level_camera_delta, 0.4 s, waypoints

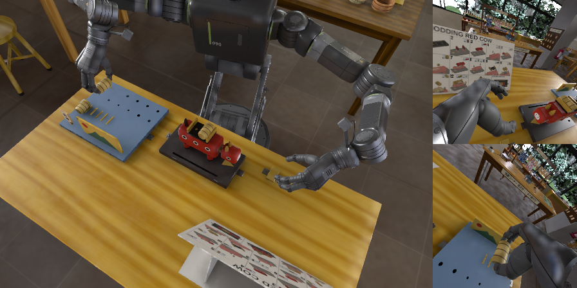R -363 713 701, 0 100 0, -51 0 -86, 45, tips 15 14 125, 24 75 125, 6 74 125, -10 43 56, -22 41 51. L 204 746 409, -69 61 40, 50 -1 87, 58, tips 15 -10 124, 24 -83 125, 6 -83 125, -10 -40 66, -22 -39 60. Base. Camera 900, 1 83 55, 100 -1 0

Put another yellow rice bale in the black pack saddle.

R640496441500500500485t501513499i500495499m500493498r500500500l501499501 L500500500500500500500t500499500i500500500m500500500r500500499l500501500 B500500500
